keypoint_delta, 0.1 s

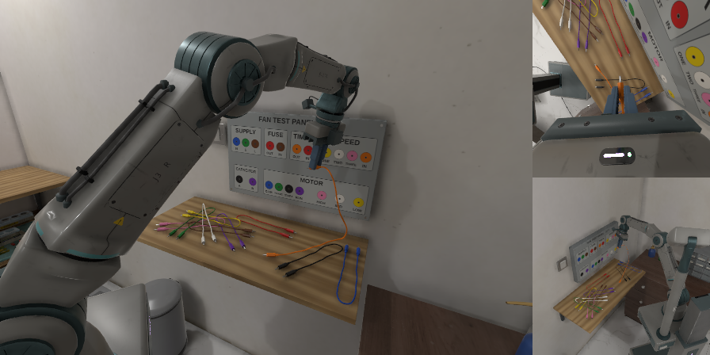R 142 195 666, -14 97 18, 78 -1 63, 9. Base. Camera 487, 1 34 94, 100 -2 0

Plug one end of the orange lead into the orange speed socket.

R529497480535498538529495512 B500500500
